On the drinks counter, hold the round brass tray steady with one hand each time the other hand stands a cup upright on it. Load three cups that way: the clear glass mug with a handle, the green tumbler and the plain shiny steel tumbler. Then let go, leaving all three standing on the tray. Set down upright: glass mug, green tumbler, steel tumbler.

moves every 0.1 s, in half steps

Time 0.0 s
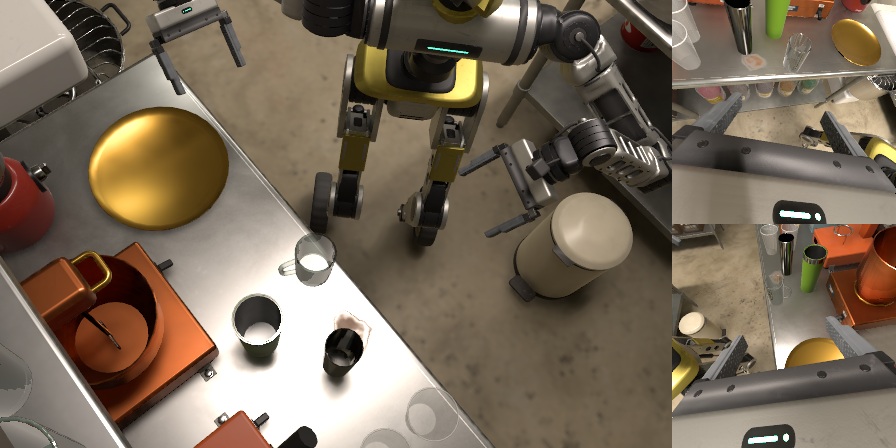C568 R468743411541562433422486439110e462757499 L583760365429567478467496594110e675770391

R500500500500500500495
R494506500500504500500
R482514503503510499491
R469524505503518497500
R458532506505526497489
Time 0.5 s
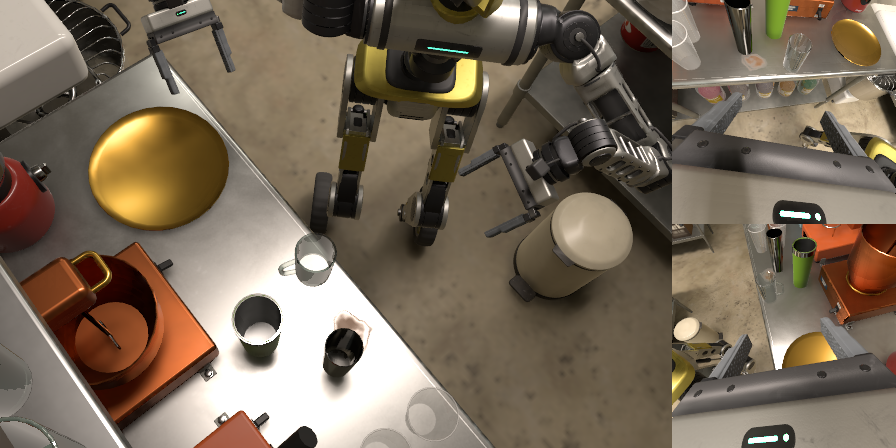C568 R463746411535562430416488448086e464758501 L583760365429567478467496594110e675770391

R450538507505530497500
R443544509506534495489
R440546511506536495500e527510521
R440546511507536498489e524508518
R440546511508536496500e522504517
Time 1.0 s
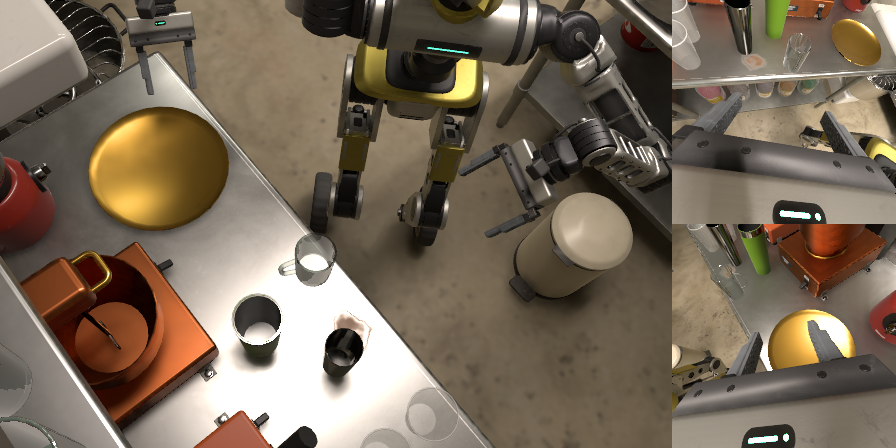C568 R447759414513566426403494477064e472760507 L583760365429567478467496594110e675770391

R440546511508536496490
R440546513505536497500
R440546513505534497489
R440546513508534496500
R440546513508536496489e505496506
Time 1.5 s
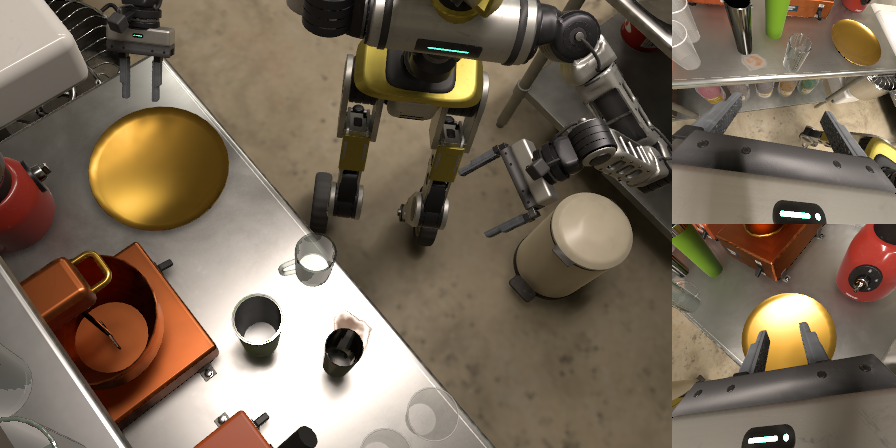C568 R431772417491570429401498510032e475758511 L583760365429567478467496594110e675770391

R440546513506536495500e500498500
R441546513506536495490e496496499
R441546513507536498500e494492498
R441544513507536498489e489492495
R441544515508536496500e486492491
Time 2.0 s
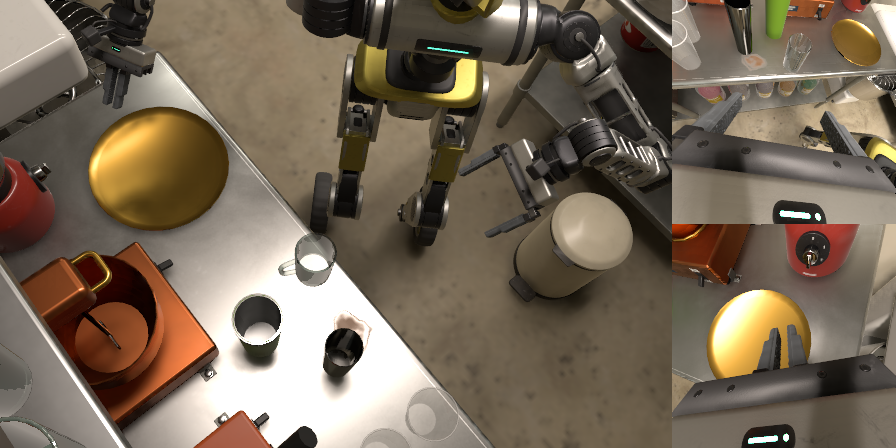C568 R414785421471575440410500544011e474757510 L583760365429567478467496594110e675770391

R443546516508536496496e483494488
R448542513505532497500
R454538513505528497495
R465528510505522497500
R477518507503516499500
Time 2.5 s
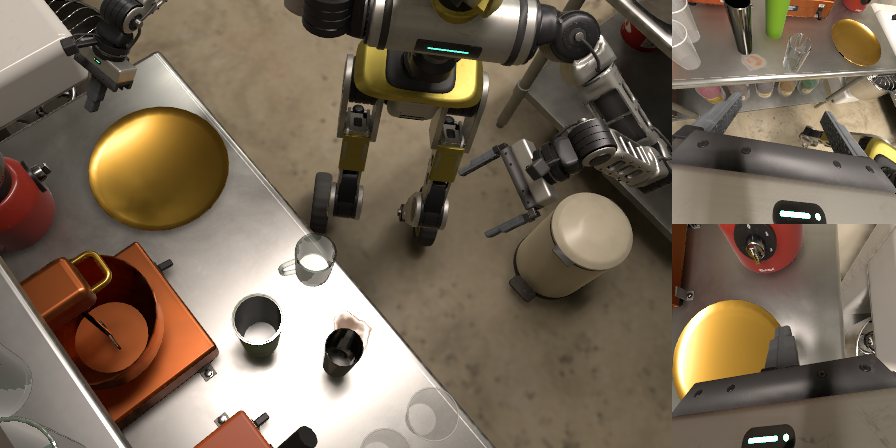C568 R402795424460579453424500565000e469756506 L583760365429567478467496594110e675770391

R486510504
R493504502500504500500
hold
hold
R500502500
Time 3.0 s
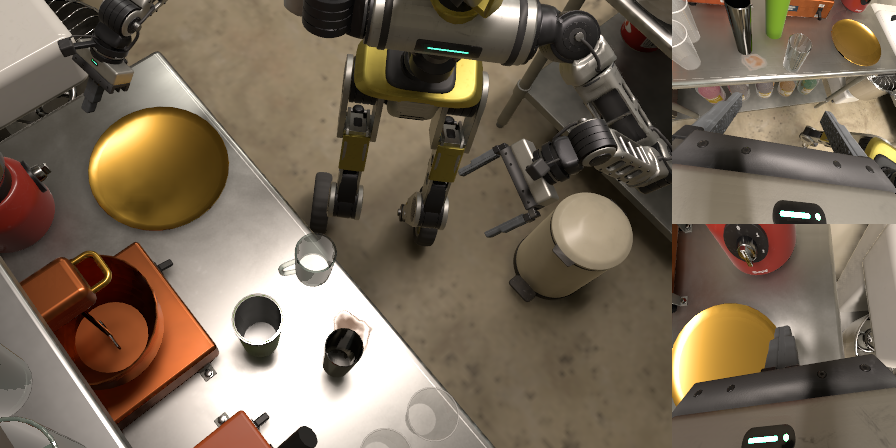C568 R400796425458579455426500568000e469756506 L583760365429567478467496594110e675770391

R492514493
R481530486e486512483
R469546478502498501500e479514475
R463558476e474512469
R470560480e479512473
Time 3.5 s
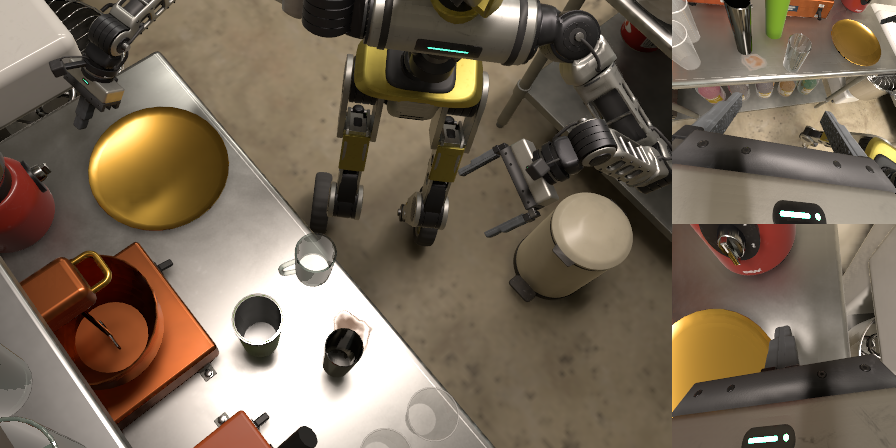C568 R393807420459579455426500567000e464758500 L583760365429567478467496594110e675770391

R483556486e486512479
R497546491e497512491
R508536494
R519520493
R526506491
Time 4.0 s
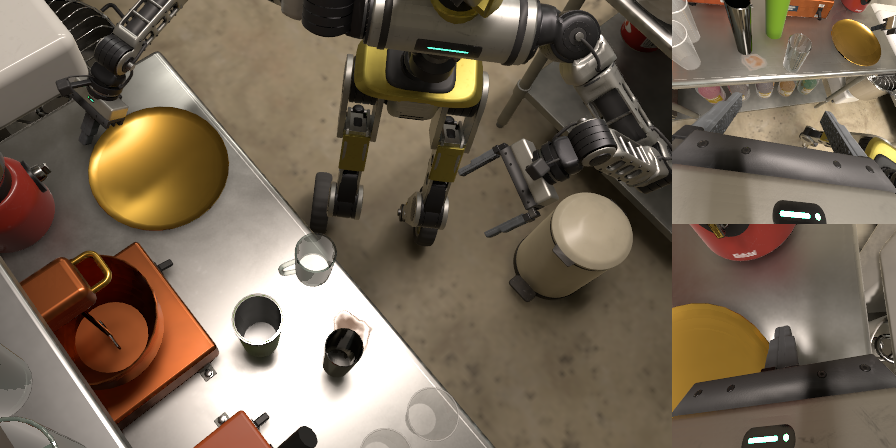C568 R395817417459579455426500567000e462761497 L583760365429567478467496594110e675770391

R528500490
R528500490
R531500489
R531500489
R526500489
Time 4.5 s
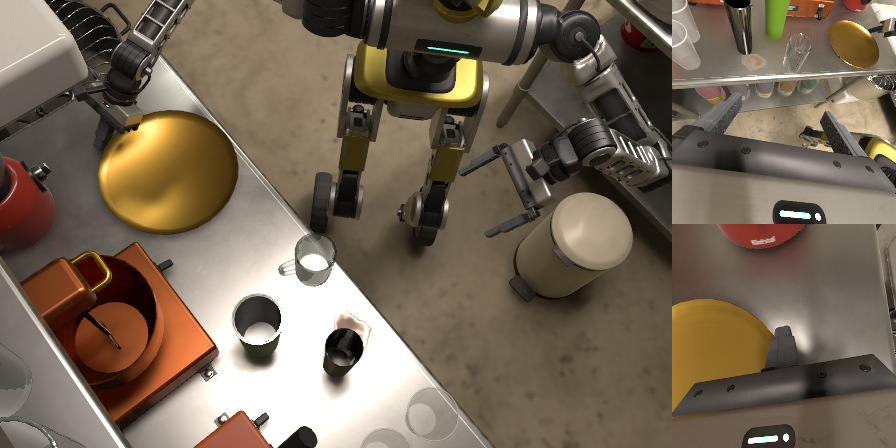C568 R402817415458579455426499567000e464761499 L583760365429567478467496594110e675770391

R519500491
R510500495e506510502
Re504508501
hold
hold
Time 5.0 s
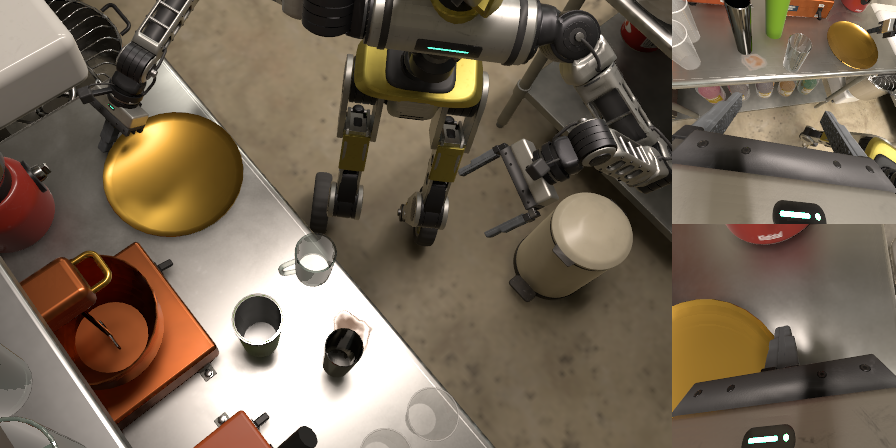C568 R404817414459579455426500567000e464762499 L583760365429567478467496594110e675770391

R500482500
R500458500
R508434496
R516422488e499486504
R540426473e495494496
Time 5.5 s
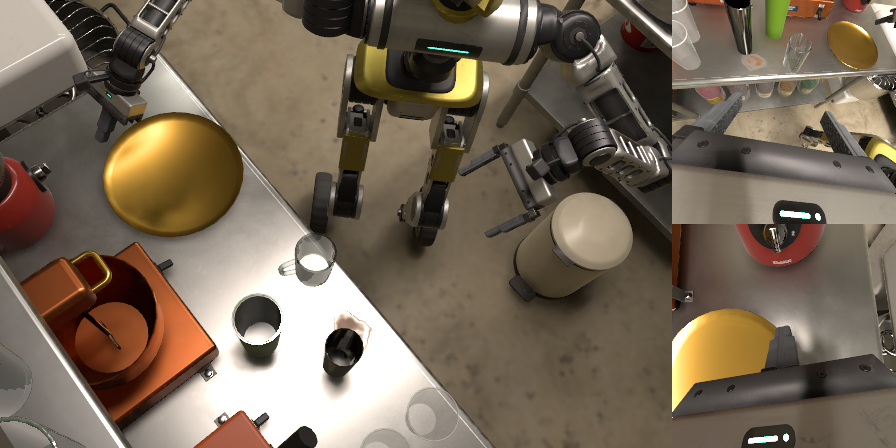C568 R407801412459579455426500567000e464758500 L583760365429567478467496594110e675769391

R561440458
R577458448
R585472443
R587478441501500498500e469494463
R587478441e464494453
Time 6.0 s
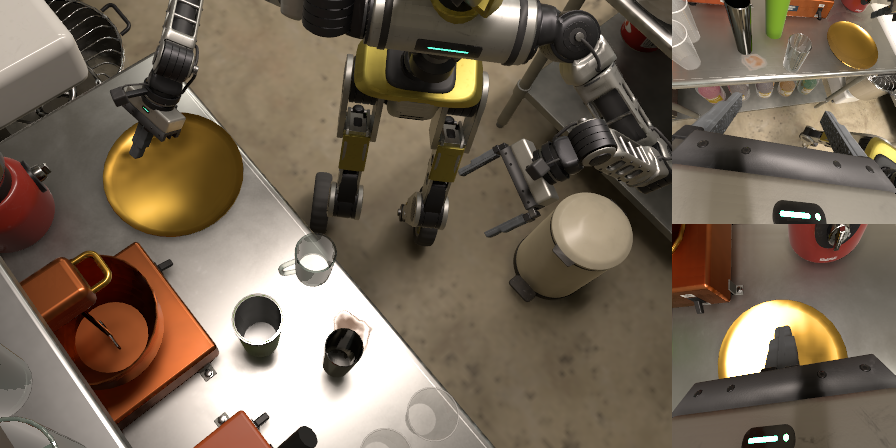C568 R430791397459579455426500567000e459756495 L583760365429567478467496594110e675770391

R587478441501498498500e460484441
R587480443503498499510e456478432
R588480446503500499508e456472419
R592482447501500498515e459466410
R595486450
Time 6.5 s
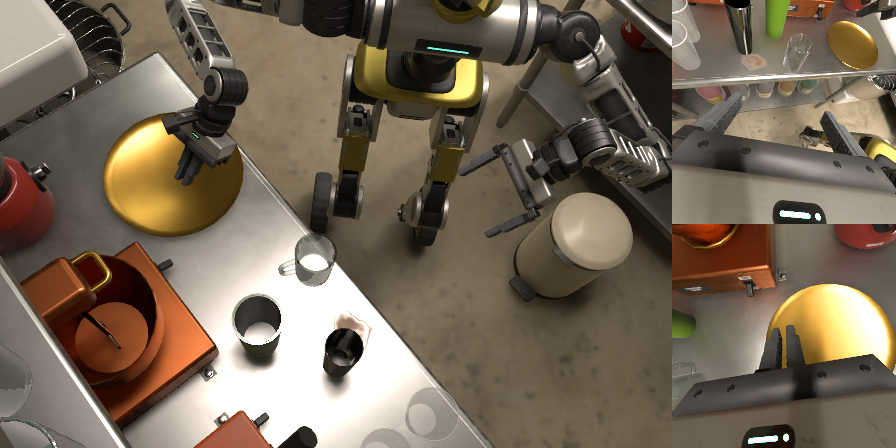C568 R455786382460580456426499567015e447749474 L583760365429567478467497594110e675770391

R596490454501500498521
R599494457
R600494462501500498518
R601496464501498498500e513444370
R602500467501498498519
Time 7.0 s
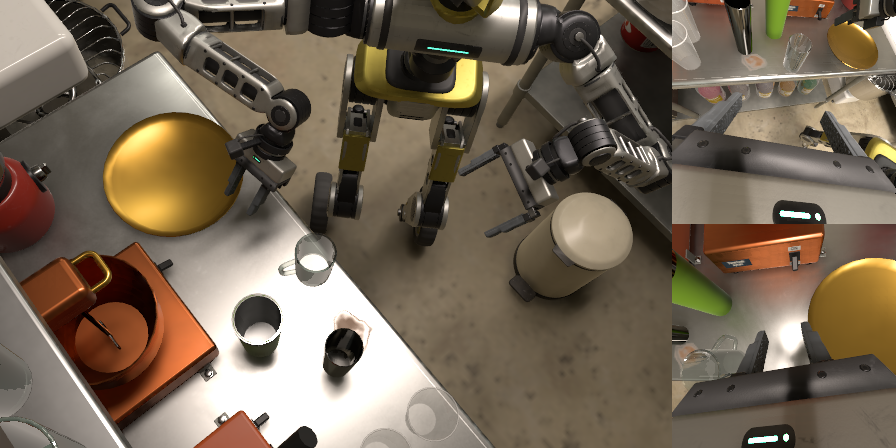C568 R482784371461581456425500566061e444735440 L583760365429567478467497594110e675770391

R604502469
R604502469501500498518
R604500469501500498500e568470381
R601502471501500498514e577474394
R592502474501498498500e575482414
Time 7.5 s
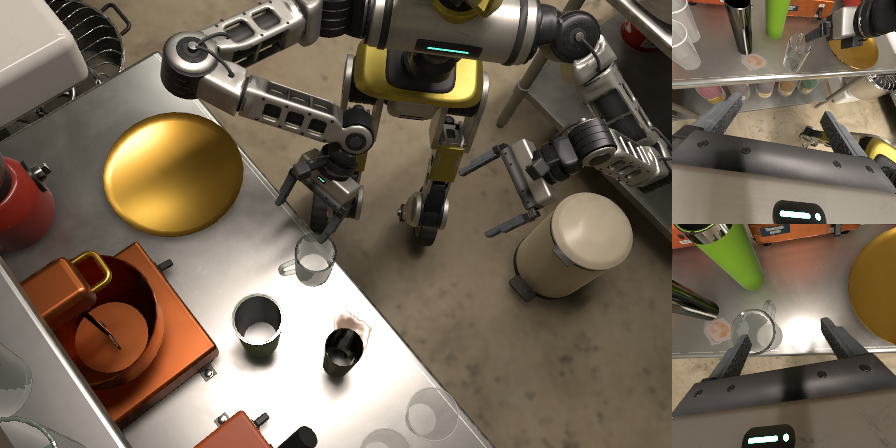C568 R511785363461581457425500567098e461725406 L583760365429567478467497594110e675770391

R578502478501498498506
R557500484
R537500488
R518500495
hold
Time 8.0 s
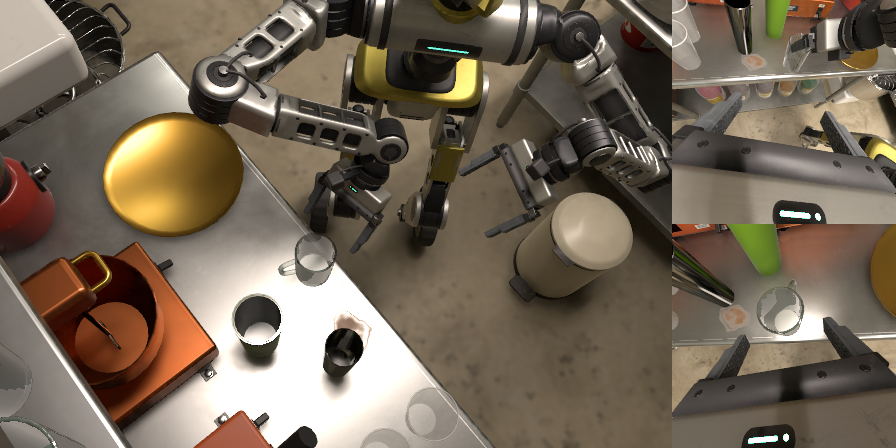C568 R522785359462582457425500566104e473724394 L583760365429567478467496594110e675770391

R500500500
hold
R499502497
R494512492
R490526484502500501500
R486538477
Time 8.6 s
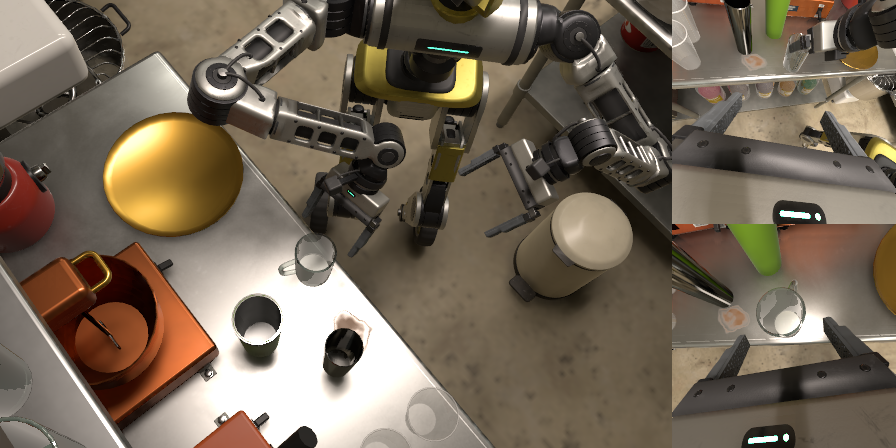C568 R521788358462582457425500566104e473726394 L583760365429567478467496594110e675770391

R482546471
R479546473
R480544475
R482542478e496516501
R483538480e493512502
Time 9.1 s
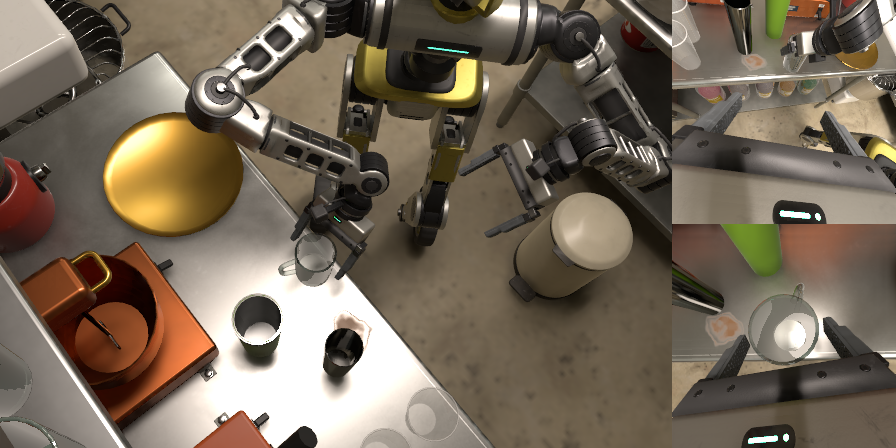C568 R516800350462582457425499566104e471732394 L583760365429567478467496594110e675770391

R486530485
R489522488
R495512494
hold
hold
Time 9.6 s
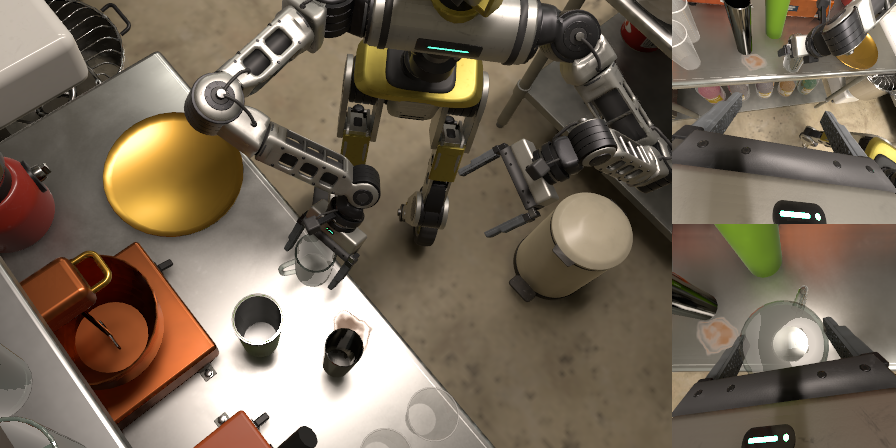C568 R513805348462582457425500566104e471735394 L583760365429567478467496594110e675769391

R500498500500500500460
R500500500500500500460
R500500500500500500460
R500500500500500500490
R500500500500500500490
R500500500500500500490
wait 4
R500480500 L484508505506498502486
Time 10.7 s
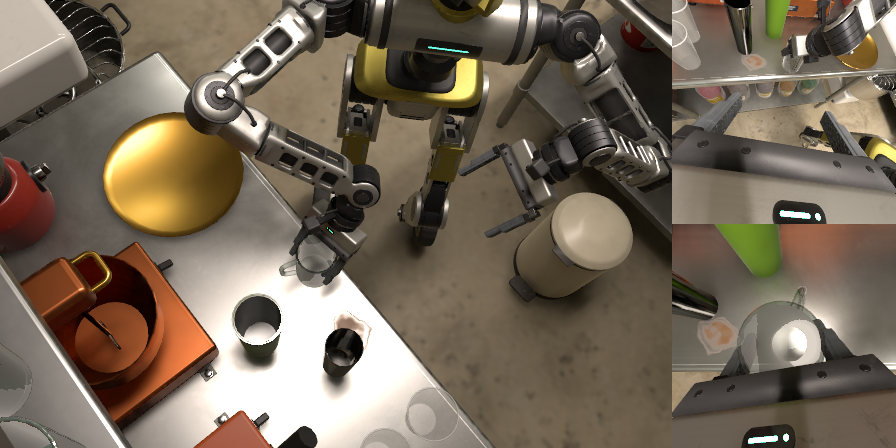C568 R513805348462582457425500566077e471735394 L583760365429567478467496594110e675769391

R496460501 L467516513512494502472
R477442507500502500500 L448524519518490503500
R457438518500504500500 L432532525524488505486
R431458527500506500500e446480561 L420536530527486506500
R408482534500508500500e436494579 L415538530531484508486
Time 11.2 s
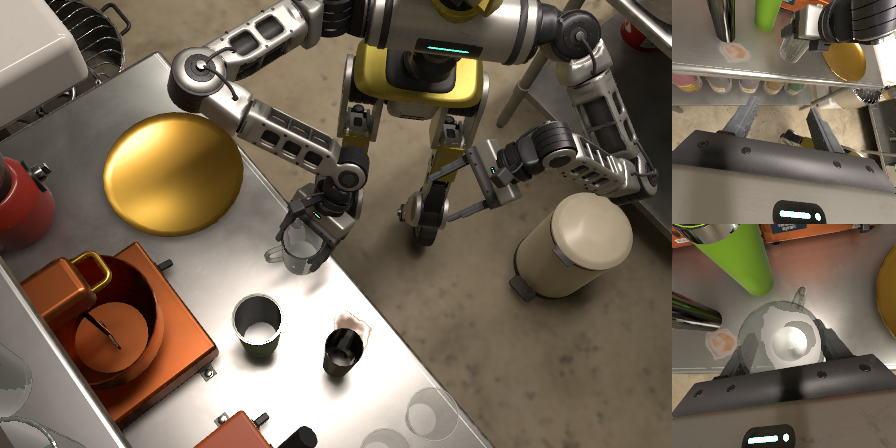C568 R504793351461582458427500568077e462729403 L568767370428568484459477588068e663775385

R398494538500510500500e437506587 L413540532531484508500
R400496540500510500500e441512595 L415542532531484508486
R401498543500510500500 L415540532531484508500
R402496545500510500500 L413538532531484508486
R405496550499510502500 L413540532531484508500
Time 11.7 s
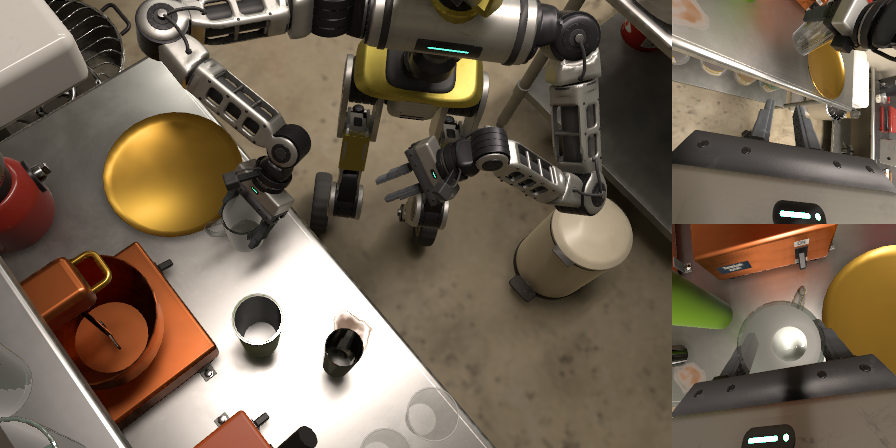C568 R476792363458582462433500574077e446733431 L543779379425566494449449570026e642785383

R411496558499510502500 L415540530531484508500
R417496566500510500500 L415540530531484508500
R421496572500510500500 L413540532531484508500
R426496577502510501500e511550619 L413540532529484507500
R432496584501510503500 L413538530531484508500
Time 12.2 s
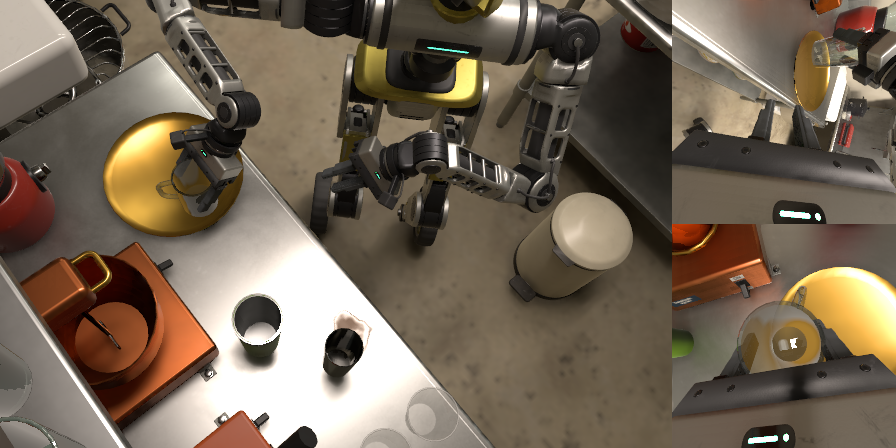C568 R453791382454582466440500580077e444745464 L519790387422562502445429543026e623795391

R437496587500510500500 L413538530531484508500
R441496590500510500500 L413540530531484508500
R442498591500510500500 L414540528529484509500
R444500587499510502500e561530592 L416542526527486508500
R451510577499508502500e559524575 L426544521522490505500e455500524
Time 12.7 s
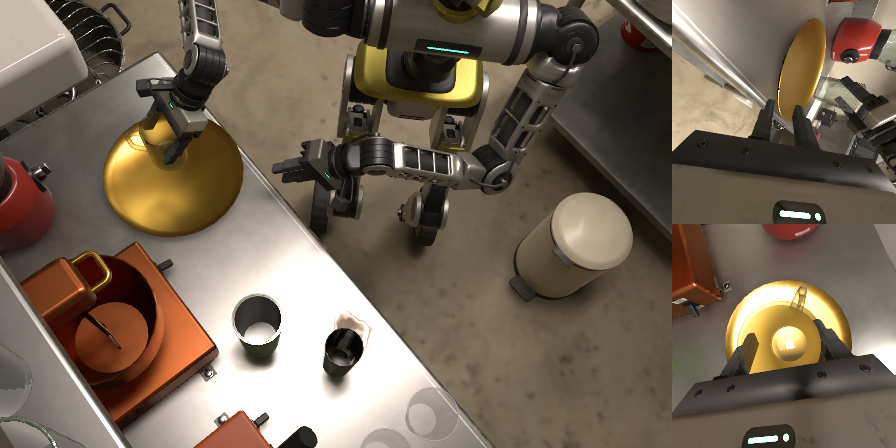C568 R436791406451582470448500585077e458756494 L494801396417555507446417512026e605800403

R460520561502506501500e548516555 L440544513514494502500e467490506
R476526537502504501500 L459534504506496502500e481488494
R491526516500502500500 L477524501e491488487
R499516504 L490512497e499492489
Le501496496
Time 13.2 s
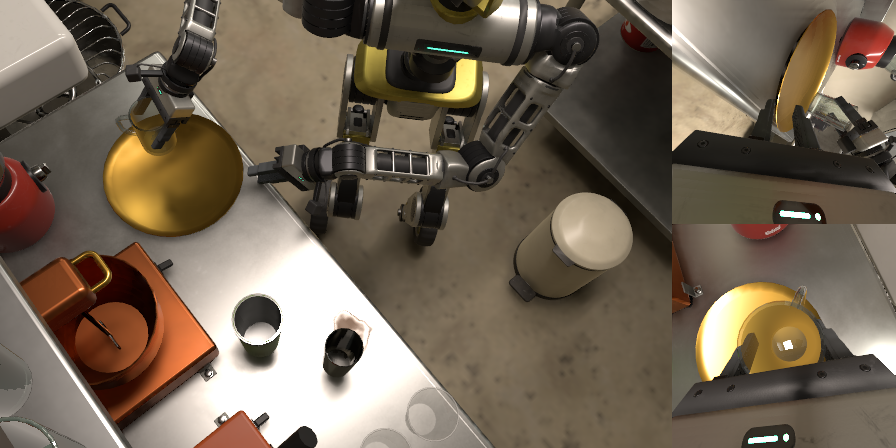C568 R430797415450582472450500587077e466759502 L484809398416554508447416505026e600797402

R502498501
hold
hold
L500500500
L496508501502500501497
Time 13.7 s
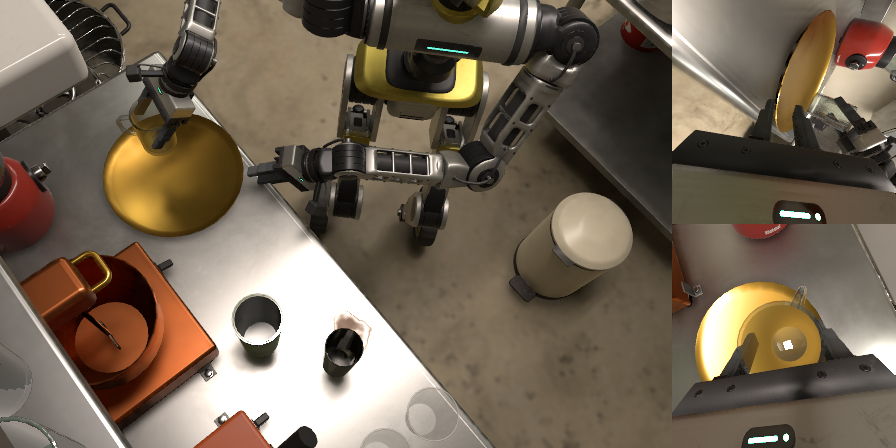C568 R430797415450582472450500587077e466759502 L484809398416553508447415505026e600797402

L485520502
L483520501e494492494
L491510501499498502500e504478468
Le511468451
L503500499500500500500e509460450
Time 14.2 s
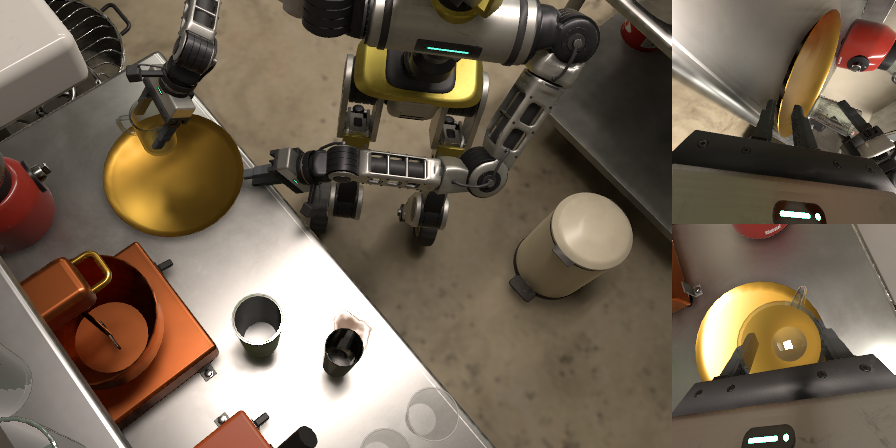C568 R430797415450582472450500587077e466759502 L481813398415553508448415505023e599793397

Le504456453
Le502454454
L500502500500500500497e498450458
L494506500e491462476
R500498500 L483514501e481486500
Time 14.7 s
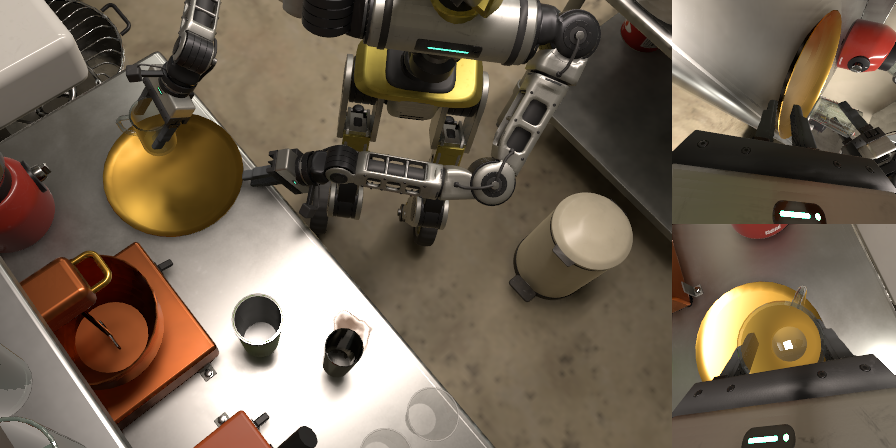C568 R430797415450582472450500587077e466759502 L480814398415553508448415505020e599781386

L478516504e478498510
L478508504
L483502501
L483504501500500500497
L491508501
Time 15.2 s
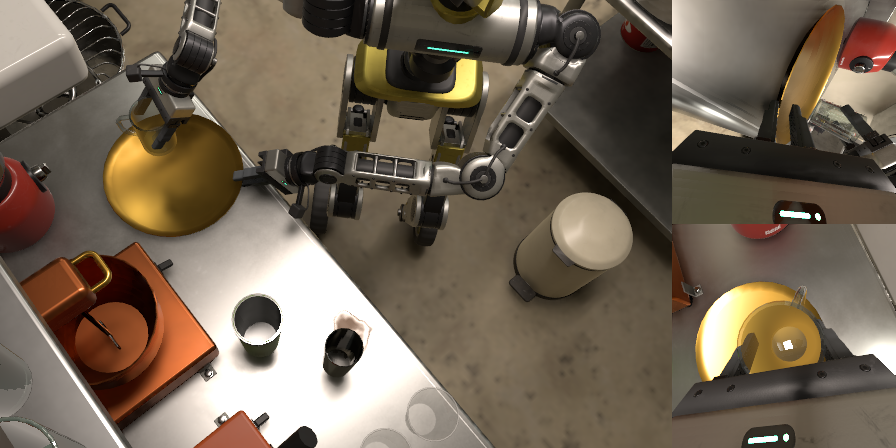C568 R430797415450582472450500587077e466759502 L475815398415553508448415505017e594780388

L500514500500500500497
L506516502
L504514501501500498497
hold
L502510501501500498497
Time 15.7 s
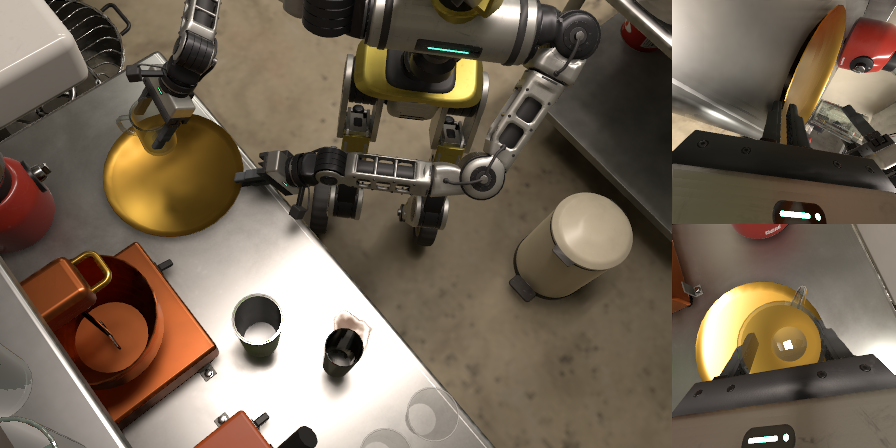C568 R430797415450582472450500587077e466759502 L476816398415552508448414505003e594781389

hold
L502508501501500498497
hold
hold
R500512500 L502508501501500496507
